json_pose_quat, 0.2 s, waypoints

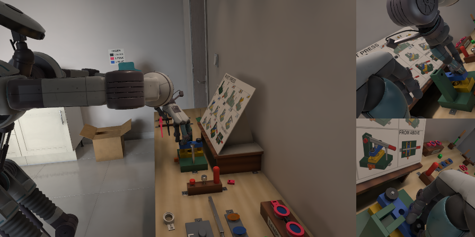R 725 3 113, 1 0 -100, 40 -92 0, 7, tips 4 47 149, 35 68 152, 8 81 154. L 675 219 175, 36 -34 -87, -64 59 -49, 32, tips 22 -31 153, 33 -84 155, 9 -84 154. Base. Camera 623 -1093 580, 8 95 -31, 99 -10 -6
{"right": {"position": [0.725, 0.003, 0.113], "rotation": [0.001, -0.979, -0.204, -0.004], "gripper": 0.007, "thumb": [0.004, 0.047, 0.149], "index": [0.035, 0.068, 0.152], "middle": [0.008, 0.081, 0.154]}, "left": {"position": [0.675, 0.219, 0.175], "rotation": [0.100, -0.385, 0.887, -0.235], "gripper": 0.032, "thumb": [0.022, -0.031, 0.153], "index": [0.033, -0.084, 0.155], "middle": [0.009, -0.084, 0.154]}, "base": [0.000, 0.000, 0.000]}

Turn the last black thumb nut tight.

{"right": {"position": [0.720, 0.000, 0.115], "rotation": [0.000, -0.985, -0.170, 0.001], "gripper": 0.001, "thumb": [0.025, 0.081, 0.135], "index": [0.031, 0.058, 0.147], "middle": [0.008, 0.059, 0.145]}, "left": {"position": [0.672, 0.217, 0.176], "rotation": [0.101, -0.386, 0.886, -0.235], "gripper": 0.033, "index": [0.034, -0.084, 0.155]}, "base": [0.000, 0.000, -0.001]}
